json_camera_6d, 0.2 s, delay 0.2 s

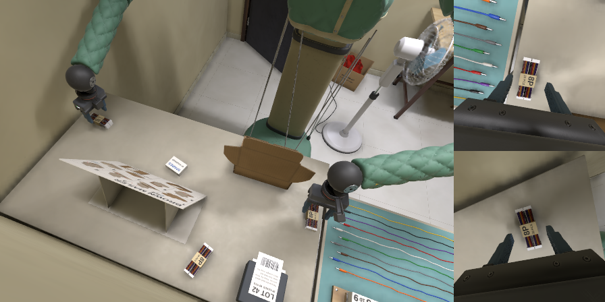R -540 -154 992, -21 45 87, 47 -73 49, 67. L 304 210 814, -10 67 74, -95 -28 12, 66. Base. Camera 1641, 5 -53 -84
{"right": {"position": [-0.540, -0.154, 0.992], "rotation": [-0.859, -0.510, 0.057, 0.468, -0.733, 0.494], "gripper": 0.067}, "left": {"position": [0.304, 0.210, 0.814], "rotation": [-0.293, 0.691, -0.661, -0.951, -0.284, 0.125], "gripper": 0.066}, "base": [0.000, 0.000, 0.000]}

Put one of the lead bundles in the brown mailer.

{"right": {"position": [-0.540, -0.156, 0.991], "rotation": [-0.859, -0.510, 0.057, 0.468, -0.732, 0.495], "gripper": 0.067}, "left": {"position": [0.306, 0.211, 0.814], "rotation": [-0.293, 0.691, -0.661, -0.951, -0.284, 0.125], "gripper": 0.066}, "base": [0.000, 0.000, 0.000]}
